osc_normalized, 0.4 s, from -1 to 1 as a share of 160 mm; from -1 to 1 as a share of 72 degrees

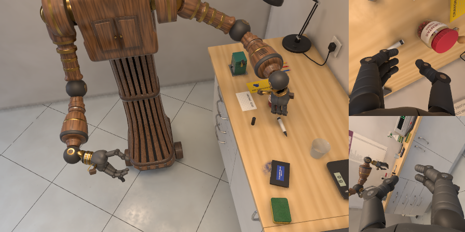R 583 -48 85, 26 95 -16, 45 -27 -85, 36, tips 0 -28 145, 23 26 146, 0 26 146, -23 102 130. L 419 686 127, -16 33 -93, -82 48 31, 37, tips 0 29 145, 23 -27 146, 0 -26 146, -23 -26 146. Camera 1206 167 1165, -62 2 -79, 12 99 -7

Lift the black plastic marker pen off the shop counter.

[-0.053, 0.003, 0.089, 0.078, 0.169, 0.023, 0.43, 0.000, 0.000, 0.000, 0.000, 0.000, 0.000, 0.000, 0.000, 0.000, 0.000, 0.000, 0.000, 0.099, 0.032, -0.041, -0.004, -0.118, 0.312, 0.41, 0.000, 0.000, 0.000, 0.000, 0.000, 0.000, 0.000, 0.000, 0.000, 0.000, 0.000, 0.000]
